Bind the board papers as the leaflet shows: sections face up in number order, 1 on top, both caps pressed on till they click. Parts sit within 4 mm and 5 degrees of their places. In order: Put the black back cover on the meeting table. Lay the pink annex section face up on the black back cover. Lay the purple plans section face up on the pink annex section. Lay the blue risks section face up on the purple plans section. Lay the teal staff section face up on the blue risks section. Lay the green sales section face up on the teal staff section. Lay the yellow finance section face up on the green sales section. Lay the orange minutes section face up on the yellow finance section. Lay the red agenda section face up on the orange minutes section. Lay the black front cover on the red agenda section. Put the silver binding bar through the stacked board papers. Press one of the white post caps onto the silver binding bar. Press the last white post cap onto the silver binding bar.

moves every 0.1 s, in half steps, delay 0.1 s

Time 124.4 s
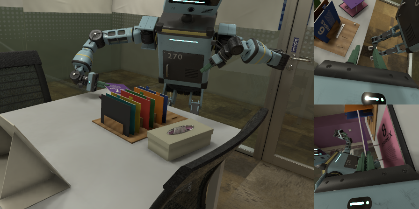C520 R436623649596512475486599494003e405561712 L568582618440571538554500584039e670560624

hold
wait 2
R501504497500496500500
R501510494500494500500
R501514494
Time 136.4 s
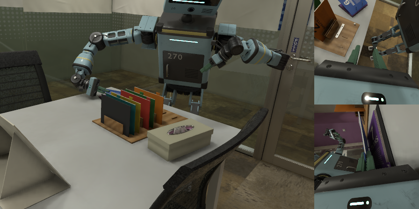C520 R437632648594520474476596488004e405564711 L568582618440571538554500584039e670560624

hold
hold
R498500501500500500512
R497500499500500500527
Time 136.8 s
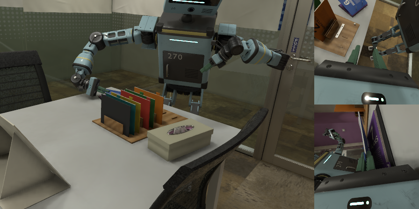C520 R437632648594520474476596488004e405564711 L568582618440571538554500584039e670560624

R497500499
R497500502500500500521
R492498503
R488496503500500500514
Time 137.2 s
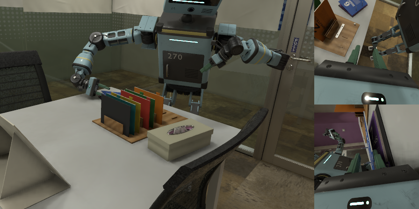C520 R436632648594520474476596488045e405564711 L568582618440571538554500584039e670560624

R482494505
R472494509500500500508
R458492513
R451486516499500503500
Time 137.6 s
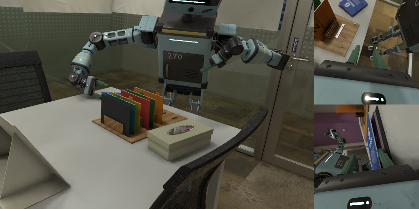C520 R432631649594520474476596488067e405564711 L568582618440571538554500584039e670560624

R471466500496500505500
R497446478494498509492
R517444450489494517500
R526452430484492523492
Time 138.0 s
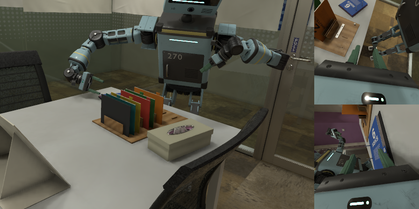C520 R426624649594523474473595485059e405560713 L567582618440571538554500584039e670560624

R528458422482490527500
R526464420480492528494
R527466417480492528500
R527466417480492528496e499490462
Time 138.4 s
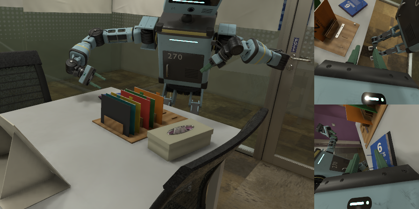C520 R432614632590537475457585470045e404557711 L568582618440571538554500584039e670560624

R527468417480492528500
R525470419483492528496
R525472419483492528500
R526472416480492528496
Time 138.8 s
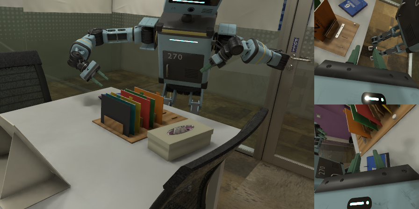C520 R438608614582552475443569455037e405556701 L568582618440571538554500584039e670560624

R527478417480492528500
R525480419480492528495
R524482417480492528500
R524484417481492529500e519484435
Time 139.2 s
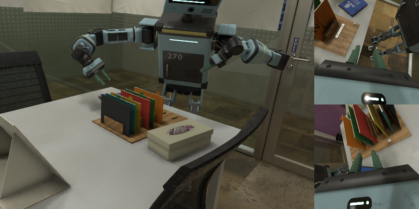C520 R443603598573562471435550443028e407555689 L568582618440571538554500584039e670560624

R524488417481492529500e522482432
R523490415480492528500
R524492417480492528500
R524490420480492528497
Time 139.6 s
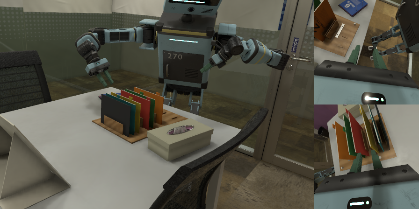C520 R449600580561572466431526432028e412552674 L568582618440571538554500584039e670560624

R518494433484494523500
R513494451489496517500
R507496471492498510500
R504500488496498505500
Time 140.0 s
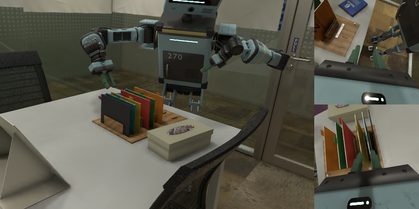C520 R453598564550577459432504426025e418551663 L568582618440571538554500584039e670560624

R501502497
hold
hold
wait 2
R506516491500502500495
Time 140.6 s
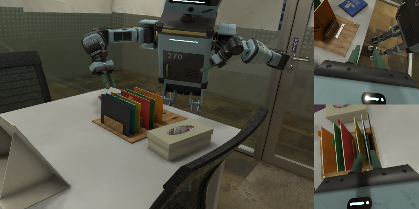C520 R454598561547577458433500426025e419550661 L568582618440571538554500584039e670560624

R515532483500502500493
R522544476
R526546473498502501500
R525546476
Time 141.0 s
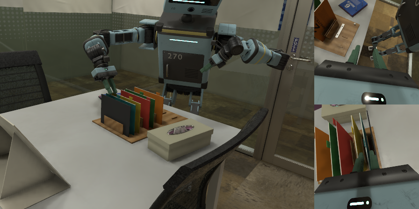C520 R458605557547577457433500426018e422553658 L568582618440571538554500584039e670560624

R522538478
R513522487
hold
hold
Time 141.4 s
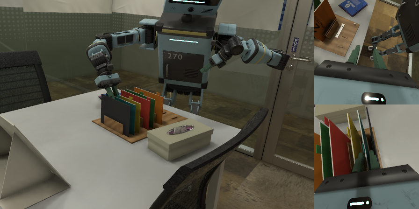C520 R462611553547577457432500427018e426557654 L568582618440571538554500584039e670560624

R500500500500500500482
hold
hold
hold
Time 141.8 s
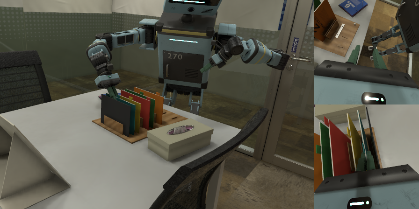C520 R462611553547577457432500427004e426557653 L568582618440571538554500584039e670560624

hold
hold
R498468501
R498432501499500498500e490462507
R496404505497500495500
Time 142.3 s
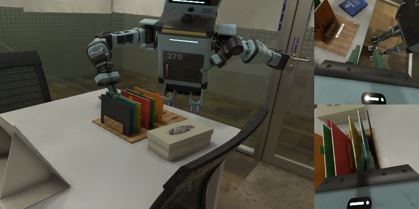C520 R462607553547577457432500427003e426556654 L567582618440571538554500584039e670560624

R489398512493500493500
R477396523487500487500
R468400531482498481500
R464402536479498475500
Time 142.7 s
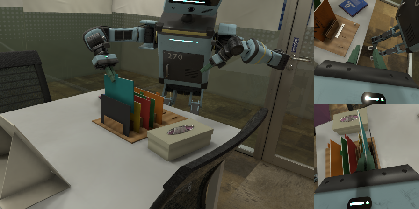C520 R458585557552570451432500427003e421548659 L568582618440571538554500584039e670560624

R463406539479500475500
R466422554490502473500
R470442568503500472500
R479470574516500473500e476494554
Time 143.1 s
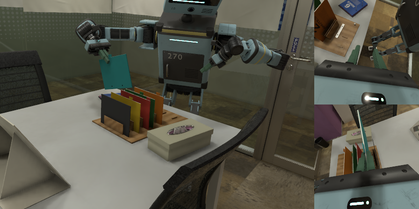C520 R450566567564554445432505427003e412548673 L568582618440571538554500584039e670560624

R487492575524500475500
R492502575528500474500
R490506576528500474500
R490510576528500474500
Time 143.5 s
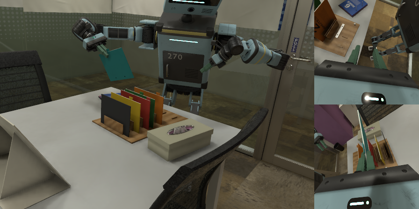C520 R447564582572550452434528430003e407547685 L568582618440571538554500584039e670560624

R490514576528500474500
R490524576530500476500
R490532576528500477500
R489542574527500475500
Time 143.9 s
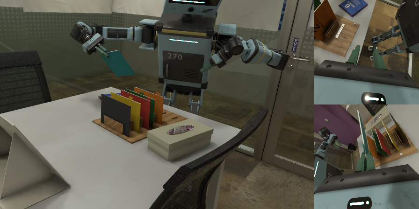C520 R444567599581545462441554439003e405549697 L568582618440571538554500584039e670560624

R489552574528500474500
R489562574528500474500
R490568572528500477500
R490574572526500478500
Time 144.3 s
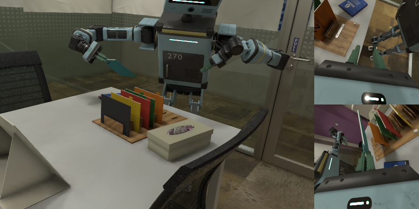C520 R441580617589535471455578456003e404551708 L568582618440571538554500584039e670560624

R490578569526500478500
R488582565525500479500
R488582565525500479500
R488582565525502479500
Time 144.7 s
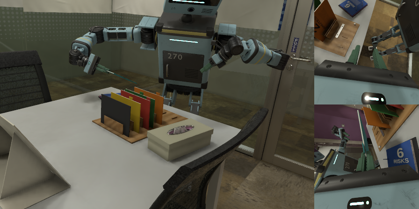C520 R439597632594525477469591473003e404554714 L568582618440571538554500584039e670560624

R490580562525502479500
R493574550519500482500
R494566538514500488500e501520480
R496556527509500492500
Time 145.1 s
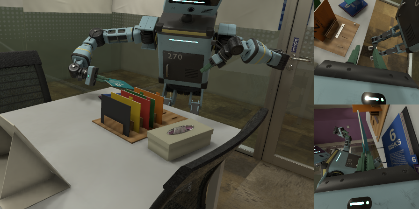C520 R437612644597516479482598488003e404558714 L568582618440571538554500584039e670560624

R498546516506500494500
R501532509
R499514503502498499500
hold
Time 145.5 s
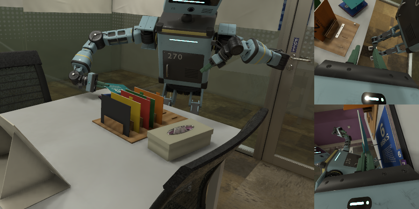C520 R436623648597512480486599493003e405562711 L568582618440571538554500584039e670560624

hold
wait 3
R497504499
R497510499
R497512499
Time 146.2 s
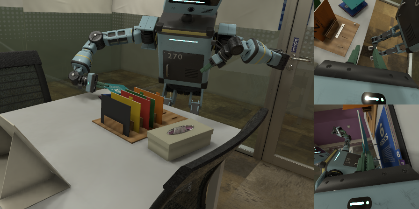C520 R436623648597512481486599493003e405563710 L568582618440571538554500584039e670560624

R500512500
R500514500
R500516500
R501516502498500504500
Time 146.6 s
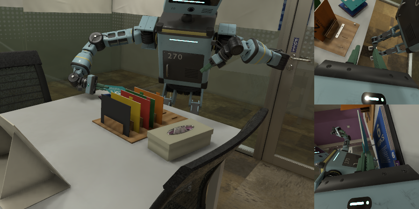C520 R436626648597512481486599493003e406565708 L568582618440571538554500584039e670560624

R503518501497500509500
R503518501495500511500
R503514501496500508500
R501510502498500504500
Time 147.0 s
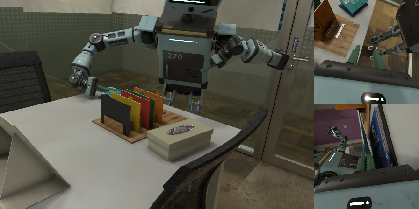C520 R436630648596517480481598490003e406565708 L568582618440571538554500584039e670560624

R501506502499500503500
hold
hold
R500500500498500501516
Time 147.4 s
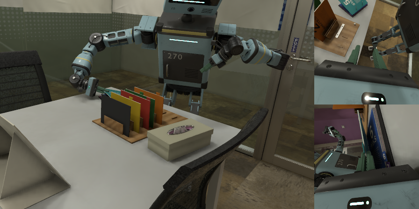C520 R436632648596519480478597489003e406565708 L567582618440571538554500584039e670560624

R498500501498500501534
R496498501500500500500
R489498502502500499530
R481496503
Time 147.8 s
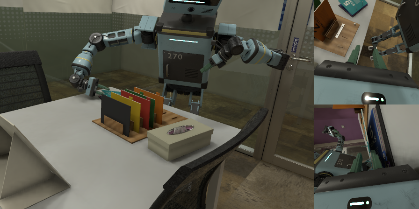C520 R436632648596520480478597489035e406565708 L568582618440571538554500584039e670560624

R471494507500500500510
R454490511
R446484512498500501500
R471466500496498505500
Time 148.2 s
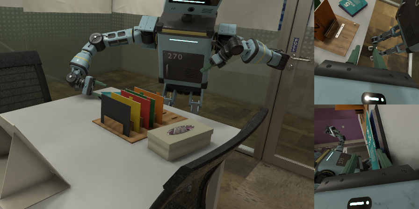C520 R431631649596520480478597489059e406565708 L568582618440571538554500584039e670560624

R505446482494498509493
R529442464487496516500
R541452449481494522488
R545460441479492526500
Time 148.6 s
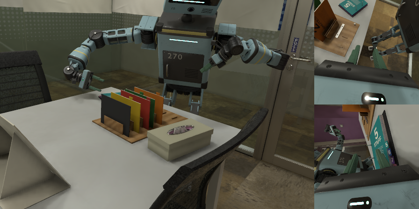C520 R428621646595525480471594483052e405560712 L568582618440571538554500584039e670560624

R547466440480494528495
R546466439479494526500
R544466440479494526497
R546468439479494526500
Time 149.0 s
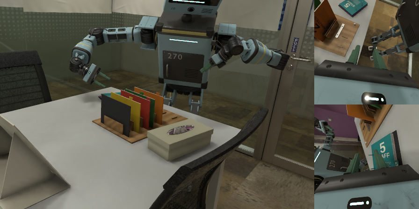C520 R438612633589541479455582466041e404556712 L568582618440571538554500584039e670560624

R546470439478494529497e498488475
R546474439478492529500
R544474440479492526496
R544478440479494526500
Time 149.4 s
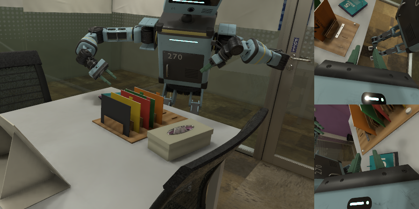C520 R449606620580555476441564450035e404554707 L568582618440571538554500584039e670560624

R543480438479494526496
R543482438479494526500
R543486438480494528500
R543490438478494529500
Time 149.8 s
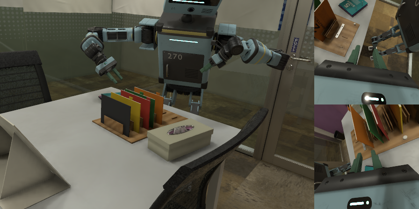C520 R457602608571564471435545439027e405553698 L568582618440571538554500584039e670560624

R545490437477494527500
R543492438479494526500
R542492441480494528500e519484437
R535492451482496524500e516482451
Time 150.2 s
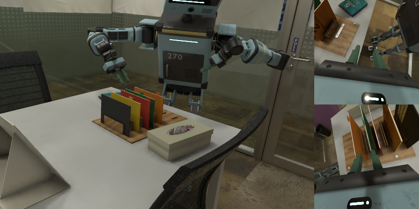C520 R468599593557572462431517430027e407552685 L568582618440571538554500584039e670560624

R525494462487496516500e513486462
R515498478494498509500e509496477
R505498489496500505500e503500493
R501500497498500501500e500500500
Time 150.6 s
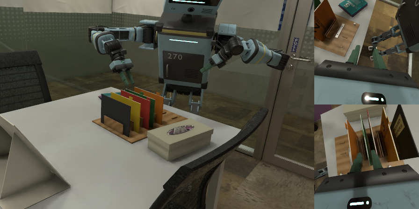C520 R474598584549575456432502426027e411550677 L568582618440571538554500584039e670560624

hold
hold
hold
hold
R510516493500500500493
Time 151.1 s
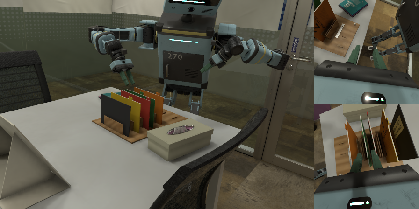C520 R475598584549575455432500426027e411550676 L568582618440571538554500584039e670560624

R522532486500500500491
R529542478
R527544475
R527544475
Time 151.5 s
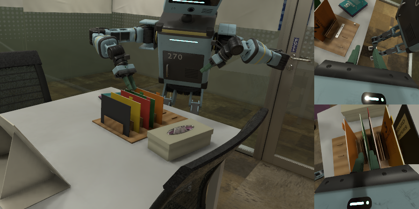C520 R479603581549575455432500426018e413552672 L568582618440571538554500584039e670560624

R522540478498500501500
R513522487
hold
hold
